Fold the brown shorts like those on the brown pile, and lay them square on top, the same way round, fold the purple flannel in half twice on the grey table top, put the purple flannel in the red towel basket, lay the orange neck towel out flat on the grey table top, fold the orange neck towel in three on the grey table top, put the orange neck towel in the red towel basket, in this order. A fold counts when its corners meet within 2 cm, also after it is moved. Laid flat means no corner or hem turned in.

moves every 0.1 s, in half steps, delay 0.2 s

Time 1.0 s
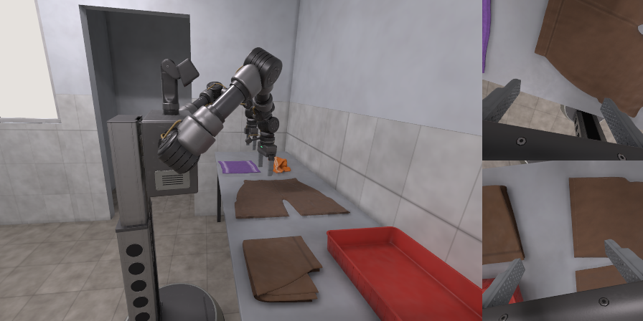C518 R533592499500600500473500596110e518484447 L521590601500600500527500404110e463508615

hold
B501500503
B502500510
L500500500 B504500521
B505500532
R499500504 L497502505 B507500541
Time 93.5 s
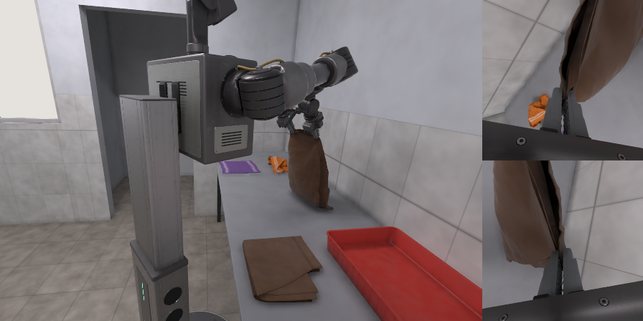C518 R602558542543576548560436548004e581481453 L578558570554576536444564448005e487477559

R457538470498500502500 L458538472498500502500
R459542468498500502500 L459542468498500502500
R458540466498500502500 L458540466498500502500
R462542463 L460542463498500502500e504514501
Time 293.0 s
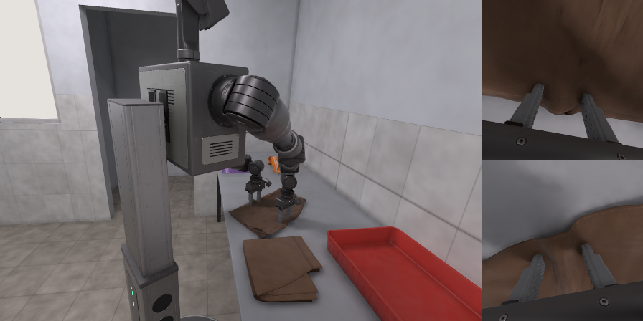C518 R563659502500600500424500435051e550554454 L528658544501600501424501435051e463588520

hold
hold
R502508500500500500493 L498508500498500502493
hold
hold
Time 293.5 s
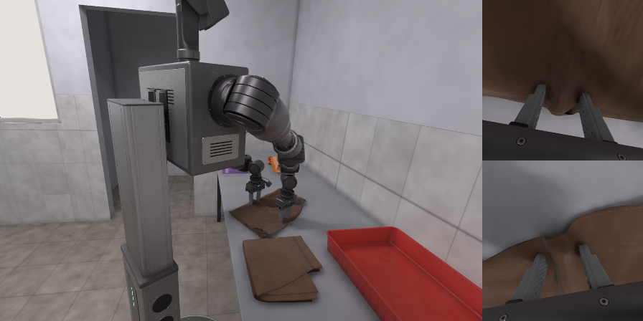C518 R563659502500600500424500435045e550554454 L528658544500600501424501435045e463587520

hold
R500508498500500500493 L498508498498500500493
hold
hold
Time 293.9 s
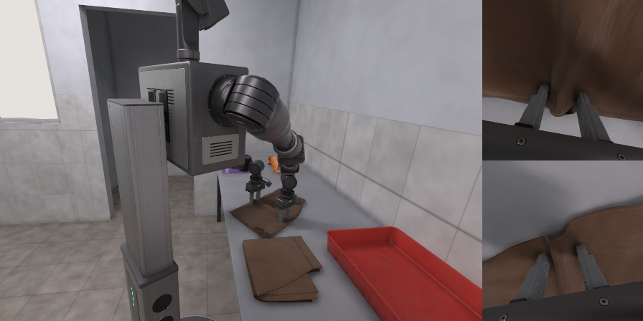C518 R563658502500600500424500434033e550554454 L528658544500600500424501435033e463587520

hold
R502508498500500500492 L498508498498500502493
hold
R502508500
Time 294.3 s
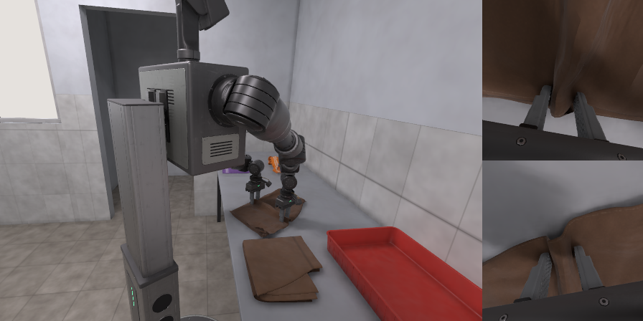C518 R563658502500600500424500434027e551553453 L528658544501600500424501435027e463587520

hold
R502508500500500500493 L498508498500500502492
hold
hold
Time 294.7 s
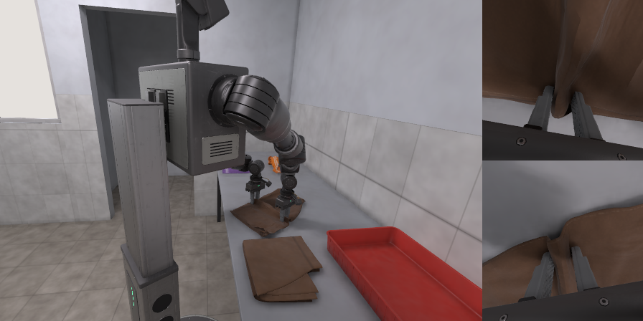C518 R563658502500600500424500434020e551554453 L528658544501600500424501435021e463587520

hold
R502508498498500500492 L496510501498500500493
hold
L496510501
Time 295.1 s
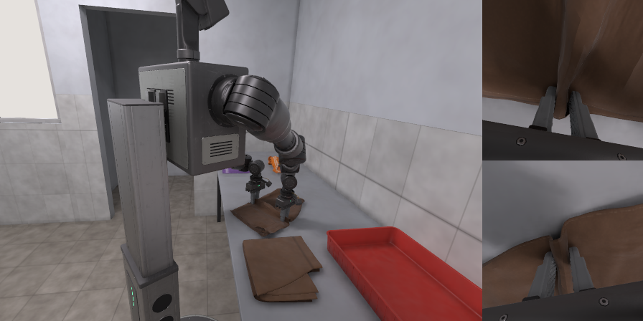C518 R563658502500600501425500434015e551553453 L528658544500600501424501435016e463587520

hold
R502508498500502500493 L498510498498500502492
hold
hold
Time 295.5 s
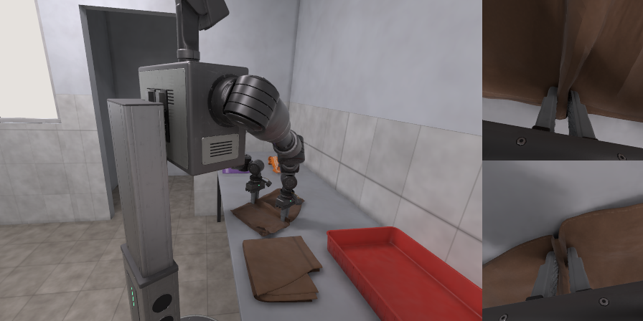C518 R563658502500600500425500434013e550554454 L528658544501600500424501435013e463588520

L496510499
R500508498500500500494 L496510499500500502494
hold
hold
R500508498498500500500
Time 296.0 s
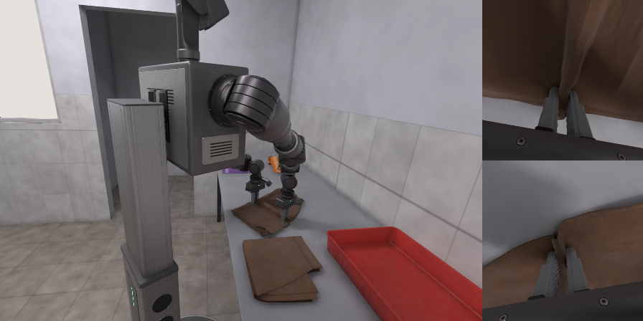C518 R563658502500600501424500435012e551554453 L528658544501600500424501435011e463587520

hold
hold
hold
hold
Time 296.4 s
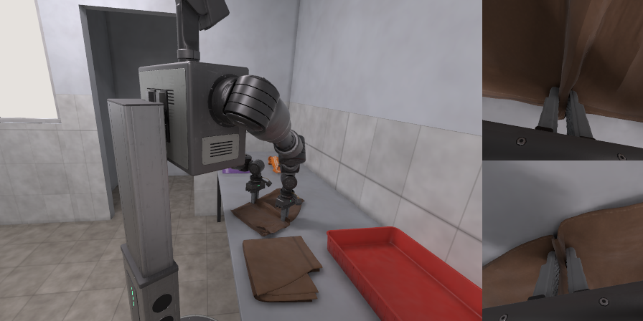C518 R563658502500600500424500435012e551554454 L528658544500600501424501435011e463588520

Le496504493
Le493512477
Le491520465
Le490522461
Le491520463
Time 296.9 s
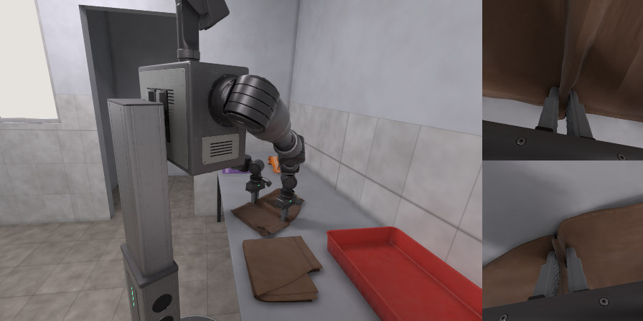C518 R563658502500600500424500435012e550554454 L528658544500600501424501435011e463588518

Le491516467
Le492512471
Le495510475
Le497508476
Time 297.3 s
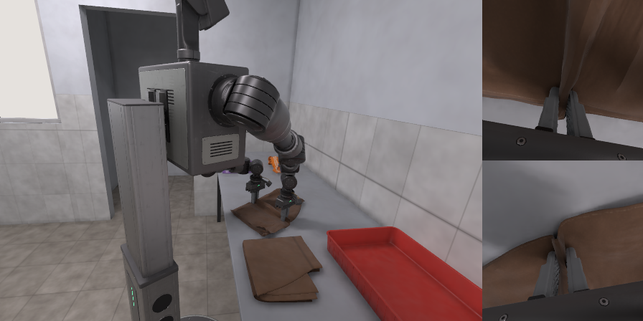C518 R563658502500600500424500435012e551554454 L528658544500600501424501435011e461592511

R500506498 L496508501
R500502498 L498506498
R500496498 L498500498
R500488498 L496490499
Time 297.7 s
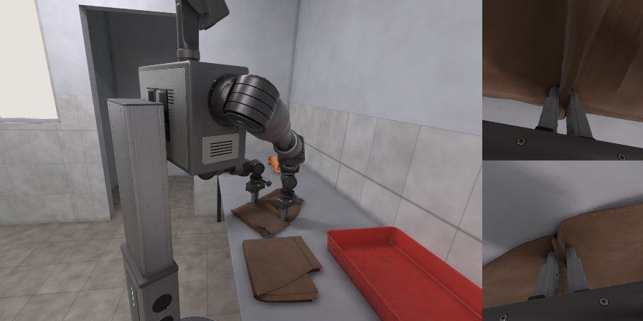C518 R563658502500600500424500435012e550554454 L528658544500600501424501435011e461593507

R502474498 L496478499498500500500
R500464498500500500500 L498466498
R502454498503500495500 L500454500503500495500
R502448500508500490500 L502448502510500490500
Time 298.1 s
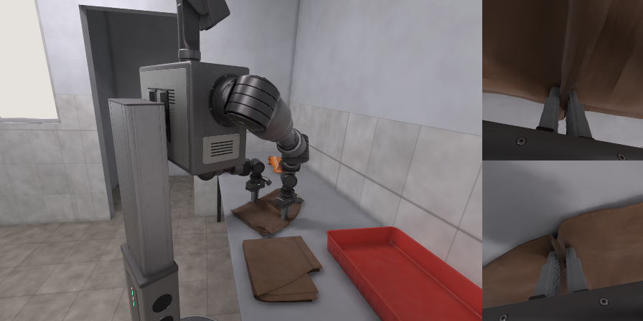C518 R563656502500600500424500435010e555552452 L527656544500600500424500435010e460594506

R502438500513500485500 L500440502513500485500
R500432500515500483500e563456467 L500432500515500483500
R500424500517500482500e553452477 L498424500515500483500
R500422498515500483500 L498422498515500483500
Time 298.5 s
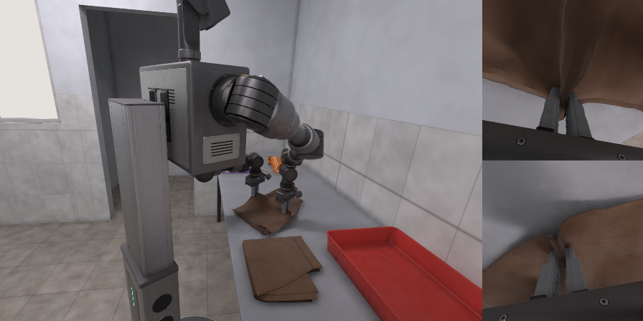C518 R563646502506600505424508435010e566545447 L528646545506600505424508435010e458595503

R500418500515500483500 L498420500515500483500
R500420500515500483500 L500420500515500483500
R502422502513500483500 L502422502515500483500
R504426501513500485500 L503426504513500485500
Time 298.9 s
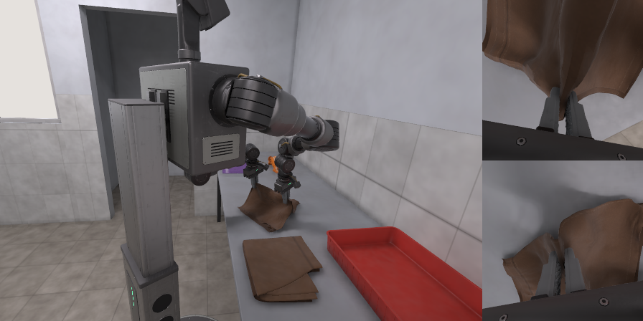C518 R563631502518597516426523437008e575536442 L527631544518597515426523437010e453598499

R505426503511500485500 L503426505511500485500
R505426505511500485500e508442509 L505426505512500487500
R507424507509500486500e501426516 L507424505512500487500e504496509
R507426505510500488500e499418516 L507426505512500487500
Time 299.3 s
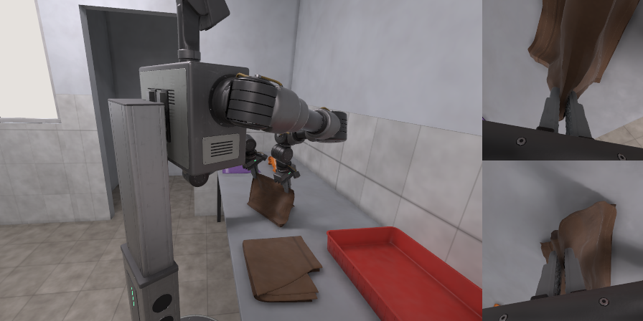C518 R564616502528593524429537439008e579529441 L528616545528593524429536439010e452599498

R507426507510500488500e495414517 L506426507511500485500
R507426507511500485500e486408521 L507426507511500485500
R510424508511500485500e483412518 L510424508512500487500
R510426508511500485500e484422511 L510424510512500487500
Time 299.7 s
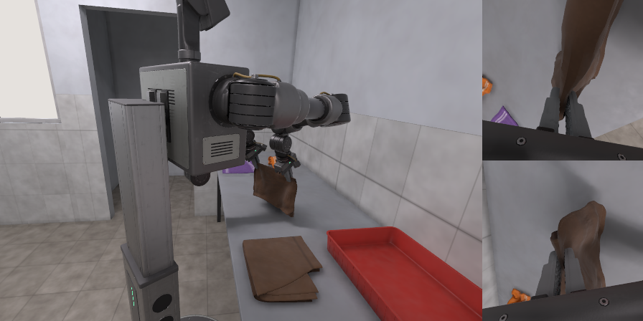C518 R565602503535588531433547442007e579514444 L529602546536588531433547442009e454598499

R512432508510500488500e482426510 L510432508510500488500e513488526
R512438508508500490500e483436507 L510438508510500488500e513488526
R509452506507500493500e488454502 L507454507
R505468503505502495500 L505468505505500495500
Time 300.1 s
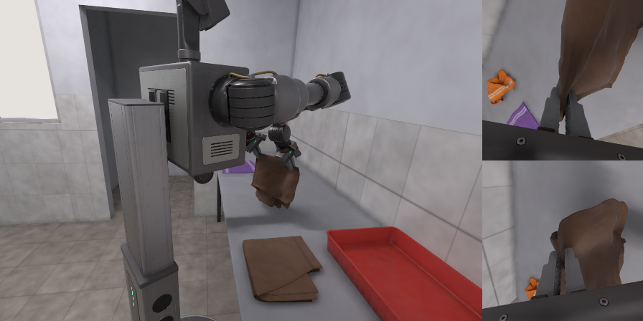C518 R567588505543582538438557446007e576498446 L531588548543582537438557446009e458596503

R502484502 L502484502
R502494500502500498500
L500498500
hold
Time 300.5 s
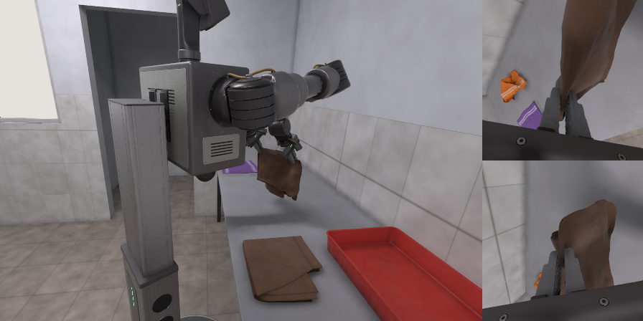C518 R569581506546579540440561449007e575491447 L532581549546579540440561448009e460594505

hold
hold
hold
hold
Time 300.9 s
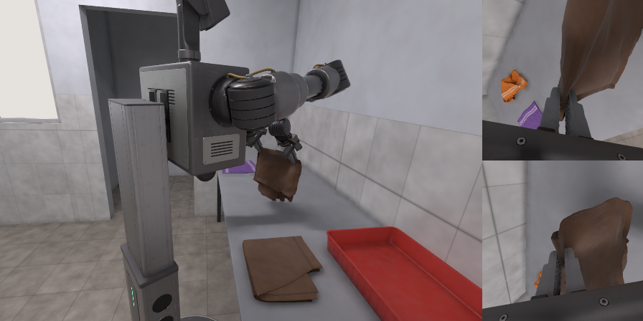C518 R569581506547579541440562449007e575491447 L532581549546579540440561448009e460594505

hold
hold
hold
hold
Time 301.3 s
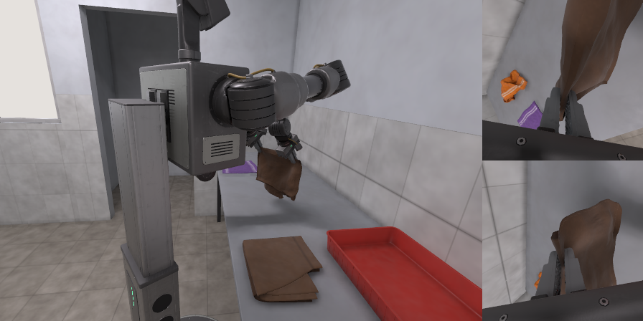C518 R569581506547579541440562449007e575491447 L532581549546579540440561448009e460594505

hold
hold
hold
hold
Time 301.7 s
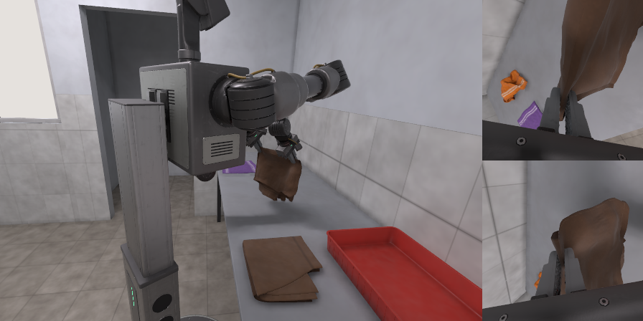C518 R569581506547579541440562449007e575491447 L532581549546579540440561448009e460594505

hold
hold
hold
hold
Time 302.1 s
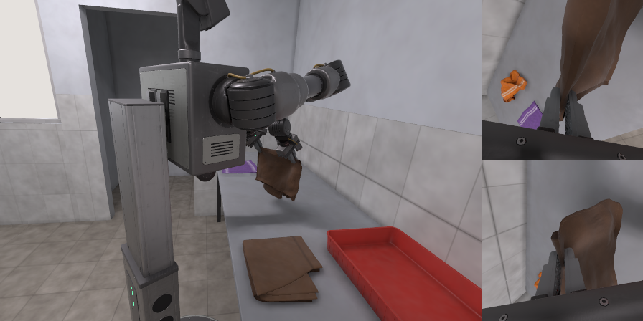C518 R569581506547579541440562449007e575491447 L532581549546579540440561448009e460594505

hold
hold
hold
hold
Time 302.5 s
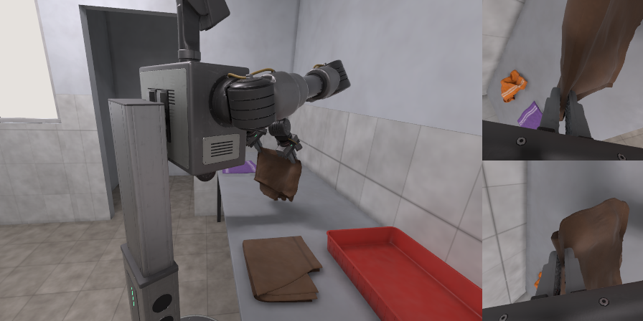C518 R569581506547579541440562449007e575491447 L532581549546579540440561448009e460594505

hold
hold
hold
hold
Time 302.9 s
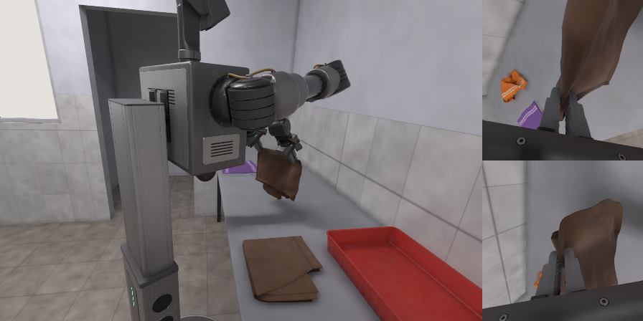C518 R569581506547579541440562449007e575491447 L532581549546579540440561448009e460594505

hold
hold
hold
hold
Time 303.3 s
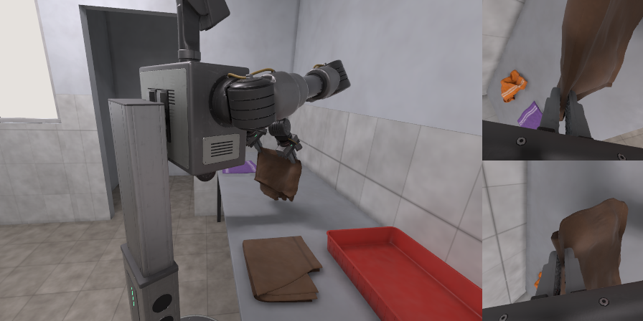C518 R569581506547579541440562449007e575491447 L532581549546579540440561448009e460594505

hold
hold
B500500499
B498500492
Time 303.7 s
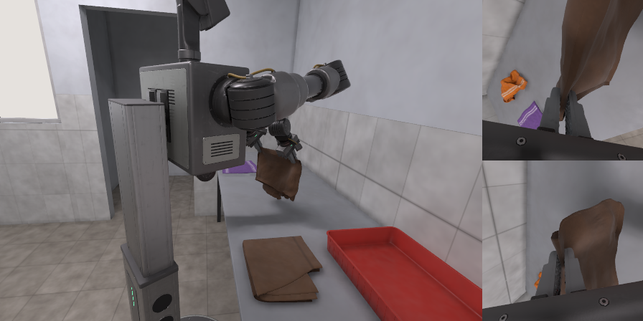C518 R569581506547579541440562449007e575491447 L532581549546579540440561448009e460594505

B494500480
L499498496 B489500464
L500496492 B485501451
R500496490 B482501439
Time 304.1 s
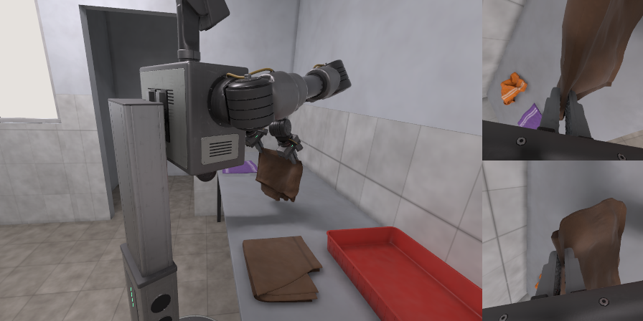C518 R570581503547579539439562450007e574491443 L535581547547579539439561450009e461594504

B480501432
R499498496500502500500 L500498498 B479501428
B478502425
L498498500 B478502426
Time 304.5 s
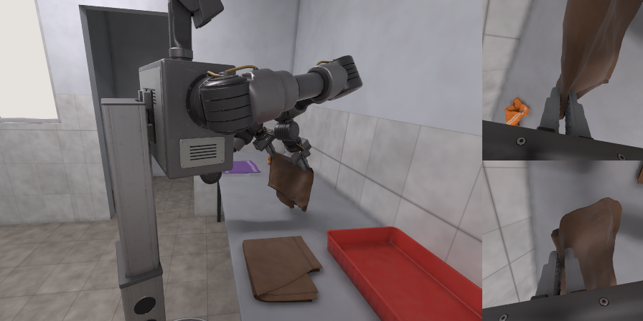C518 R576581477553579531432562461007e571491418 L549581526553579530431561461009e469594498

B479501432
B482501440
B485501449
R501500504 B489501461
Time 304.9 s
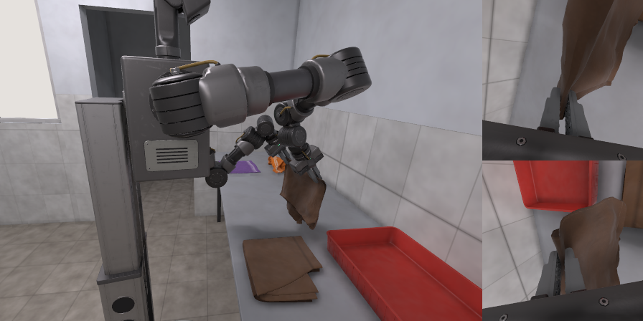C518 R578581445559579518425561477007e560491388 L562581498558579518424561476009e478594488

L501502506 B493500477
R501500506 B497500491
L500500508
hold
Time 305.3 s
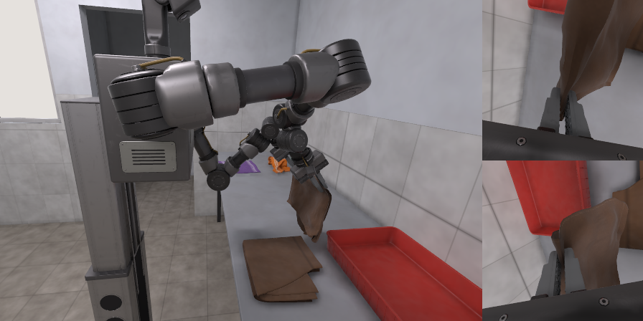C518 R575581427561579511422562486007e551491373 L566581482560579511422561486009e481594482

hold
hold
hold
hold
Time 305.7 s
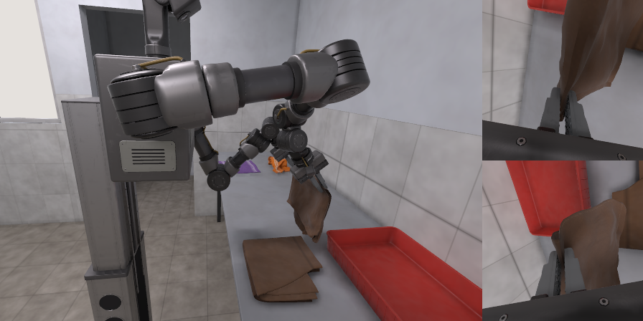C518 R576581427560579511422561486007e551491373 L566581483560579511422561486009e481594481

hold
hold
hold
hold
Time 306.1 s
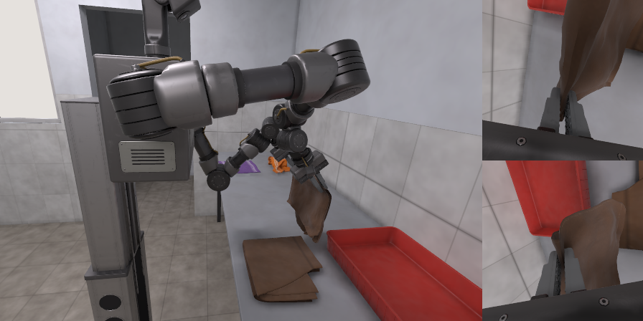C518 R575581427561579511422562486007e551491373 L566581482560579511422561486009e481594481

hold
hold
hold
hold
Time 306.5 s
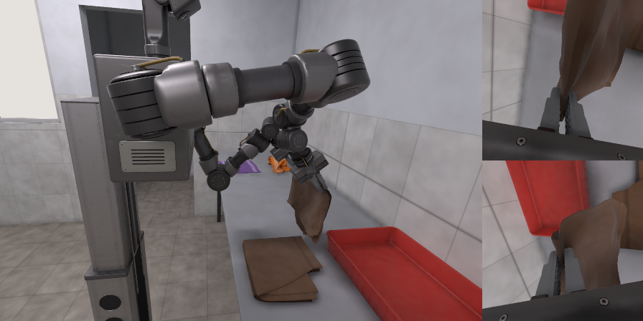C518 R575581427561579511422561486007e551491373 L566581482560579511422561486009e481594481

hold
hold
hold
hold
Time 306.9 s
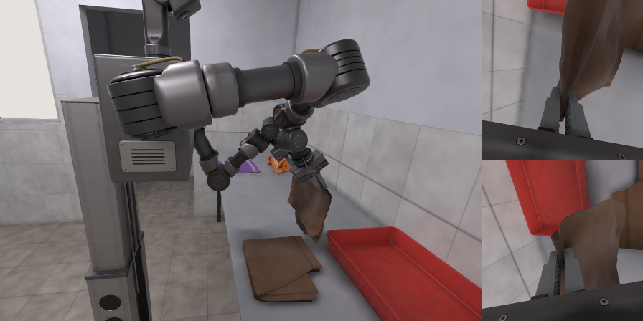C518 R576581427561579511422561486007e551491373 L566581482560579511422561486009e481594481

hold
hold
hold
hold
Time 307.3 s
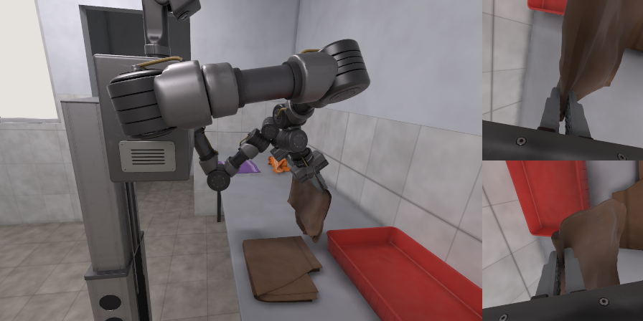C518 R575581427561579511422561486007e551491373 L566581482560579511422561486009e481594481

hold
B491500500
B477500500
R494496499 B464500500
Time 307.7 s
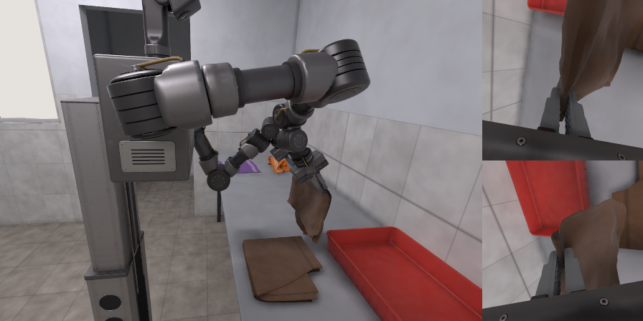C518 R575581427561579511422561486007e551491373 L566581482560579511422561486009e481594481

B460500500
B466500501
B482500501
hold
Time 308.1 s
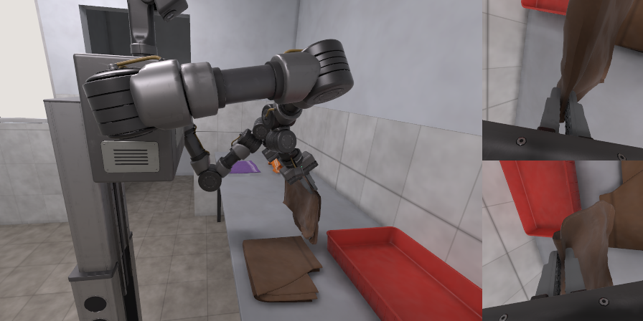C518 R564581425560579511422561486007e538491371 L554581480560579511422561486008e469594479

hold
hold
hold
hold
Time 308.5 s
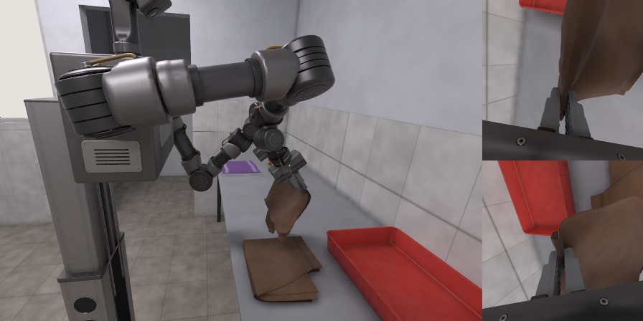C518 R559581425561579511422561486007e534491371 L549581480560579511422561486009e464594479

hold
hold
hold
hold
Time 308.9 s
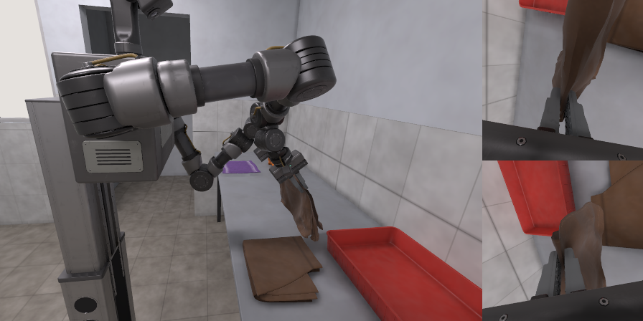C518 R557580425561579511423562486007e534491371 L548580480560579511422561486008e464594479

hold
hold
hold
hold
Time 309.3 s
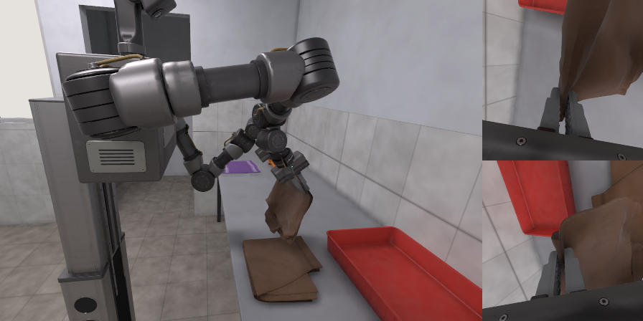C518 R559581425560579511422561486007e534491371 L549581480560579511422561486009e464594479

hold
R513502493 L513500493
R524500485 L524500485
R543498469 L545498470
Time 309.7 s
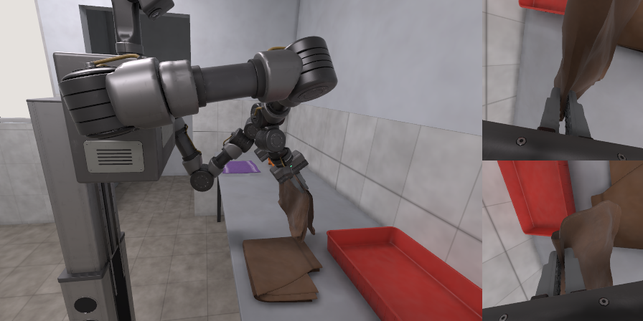C518 R559581425561579511422561486007e534491371 L549581480560579511422561486008e464594479

R563498459 L565500458
R581502447500502500500 L583500448500502500500
R587504446 L591502445
R583504446e506506440 L587502448500504498500
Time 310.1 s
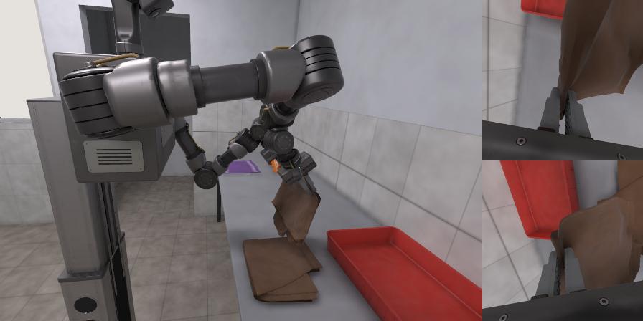C518 R566581420561579511422562486007e535492363 L556581475560579511422561486009e470591480

R572502453502502498500e504506448 L576504452
R561502459e502504459 L565504458
R552504463e503512467 L556506462500502498500
R543508469500502500500e501510475 L547508470
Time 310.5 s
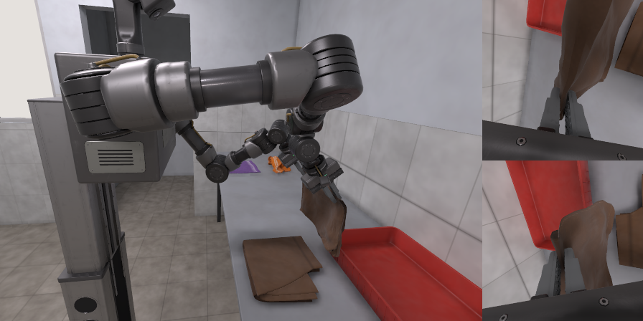C518 R582582410561579510422561487007e537494351 L573582465560579511422561487008e482583482

R534512475 L536512474
R523512483500502500500 L525512483500502500500
R514516489 L514516489500504500500
R504534497 L503534495
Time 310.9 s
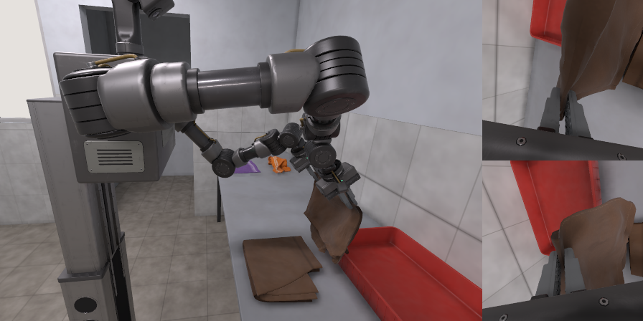C518 R591584404561579510422562488007e537496346 L583584459561579510422562487008e488578482

R496554499 L496554499
R488570500 L490570500
R485570499e504546507 L485570499
R477562497e501538504 L477564497
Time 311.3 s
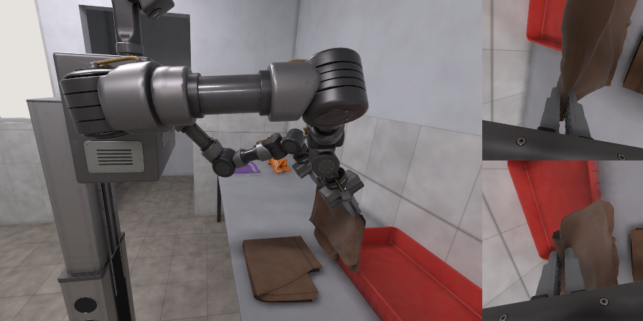C518 R593590403561579509422561488007e538501346 L585590458561579509422561489008e488578483

R471548496e500528502 L469550496
R471532496 L471532496
R479518496 L479518496
R489510498 L489508498
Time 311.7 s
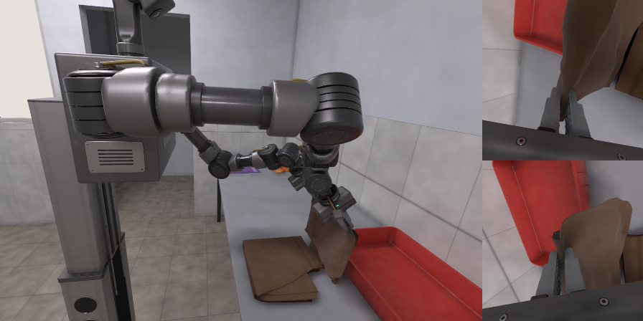C518 R589603402561579509422562488007e538509347 L581603457561579509422561489008e483582487

R496504499
R500500500
hold
hold
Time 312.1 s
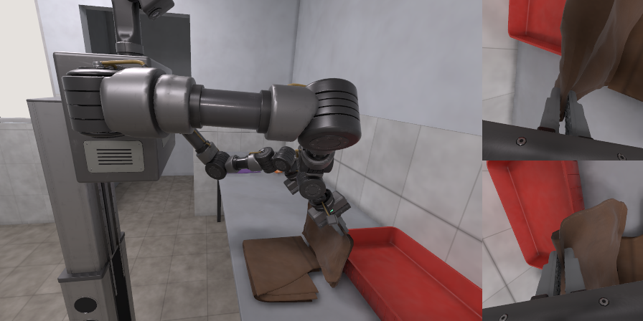C518 R586605402561579509422562488007e538511346 L578605457561579509422562489008e480583489

hold
hold
hold
hold
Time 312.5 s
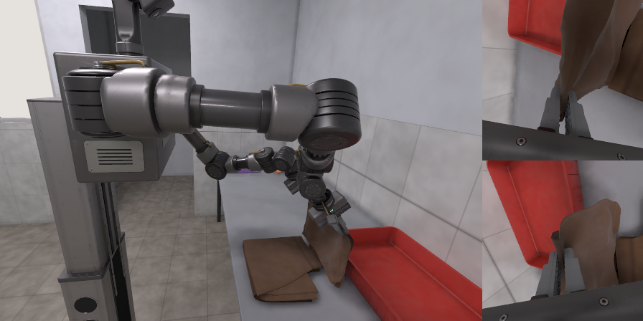C518 R586605402561579509422562488007e538511346 L578605457561579509422561489008e480583489

hold
hold
hold
hold
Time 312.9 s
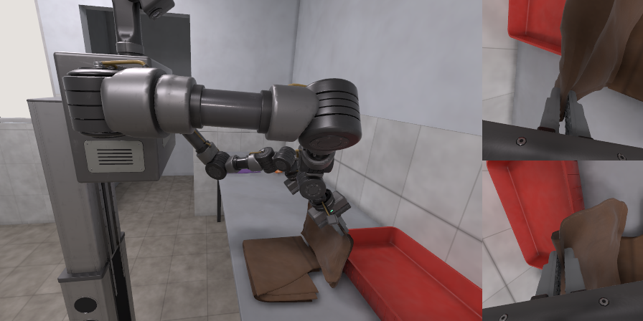C518 R587605402561579509422562488007e538511346 L578605457561579509422561489008e480583489

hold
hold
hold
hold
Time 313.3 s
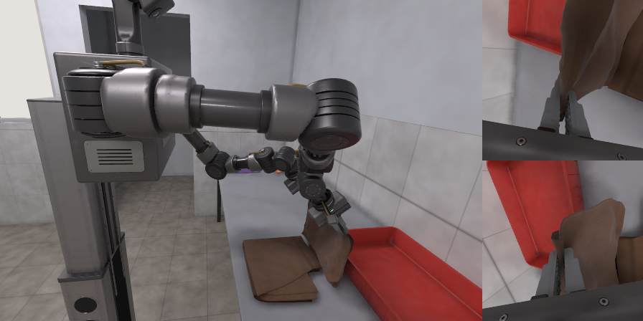C518 R586605402561579509422562488007e538511346 L578605457561579509422561489008e480583489

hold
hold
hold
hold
